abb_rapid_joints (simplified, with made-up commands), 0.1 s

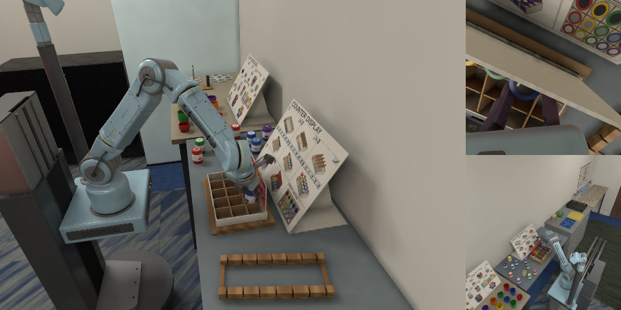R joints 11 35 -30 100 36 63 57, 562 -225 83, 33 24 -91, 60 -80 1, 41. Torso joints 410. Base. Camera 388 -971 694, 12 84 -52, 98 -17 -4
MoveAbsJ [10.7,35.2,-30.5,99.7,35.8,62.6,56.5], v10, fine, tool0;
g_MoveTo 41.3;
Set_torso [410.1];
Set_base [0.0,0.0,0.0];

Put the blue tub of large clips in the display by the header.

MoveAbsJ [11.2,36.3,-29.8,100.5,37.6,61.1,55.4], v150, fine, tool0;
g_MoveTo 31.8;
